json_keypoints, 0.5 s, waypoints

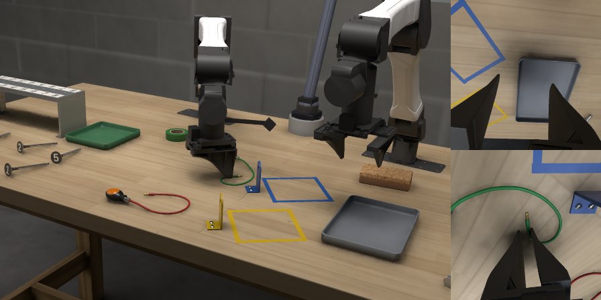R 429 9 12, 1 1 -100, 62 78 1, 16. L 399 298 108, -6 2 -100, 2 100 2, 75. Camera 1413 616 483, -80 -50 -34, -54 84 4
{"right": {"points": [428.2, 8.6, 132.0, 418.1, -4.6, 11.8, 440.3, 23.4, 12.2]}, "left": {"points": [406.5, 296.0, 227.7, 400.3, 345.6, 108.7, 398.1, 250.6, 107.2]}}

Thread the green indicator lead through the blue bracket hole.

{"right": {"points": [430.6, 9.0, 128.0, 425.7, 1.0, 8.0, 438.2, 16.6, 8.1]}, "left": {"points": [407.6, 294.3, 227.7, 401.4, 343.9, 108.7, 399.2, 249.0, 107.2]}}
